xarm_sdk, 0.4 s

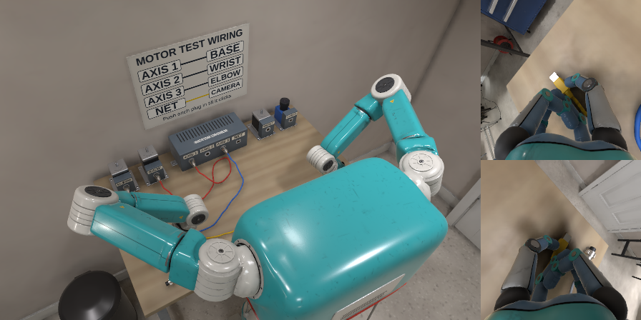R 308 -328 15, 1 -62 -79, -100 -3 1, 9, tips 0 -13 120, -17 0 77, 0 10 121, 11 0 99. L 294 369 15, -5 62 -79, 100 6 -1, 9, tips 0 17 122, -17 0 77, 0 -6 118, 11 0 98. Base. Camera -238 379 1048, 57 -30 -76, -45 -89 2
right.set_servo_cartesian([307.6, -328.2, 14.7, 179.5, -38.2, -87.9])
right.set_gripper_position(62)
right.move_thumb(0.0, -12.5, 120.0)
right.move_index(-17.4, 0.0, 77.3)
right.move_middle(0.0, 10.1, 120.6)
right.move_ring(11.2, 0.0, 98.6)
left.set_servo_cartesian([293.8, 369.0, 14.6, -179.1, -38.1, 93.0])
left.set_gripper_position(61)
left.move_thumb(0.0, 16.7, 122.1)
left.move_index(-17.4, 0.0, 77.1)
left.move_middle(0.0, -5.7, 118.1)
left.move_ring(11.3, 0.0, 98.4)
base.move(0.0, 0.0, 0.0)

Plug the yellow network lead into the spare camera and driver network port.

right.set_servo_cartesian([320.2, -327.3, 31.0, 179.5, -38.2, -87.9])
right.set_gripper_position(0)
right.move_thumb(0.0, -4.0, 116.0)
right.move_index(-17.3, 0.0, 79.5)
right.move_middle(0.0, -0.9, 114.6)
right.move_ring(15.4, 0.0, 91.7)
left.set_servo_cartesian([305.7, 364.9, 35.5, -179.3, -38.1, 92.6])
left.set_gripper_position(0)
left.move_thumb(0.0, 9.5, 118.9)
left.move_index(-17.2, 0.0, 79.1)
left.move_middle(0.0, 4.9, 111.2)
left.move_ring(15.6, 0.0, 92.9)
base.move(-0.1, 0.0, 0.0)
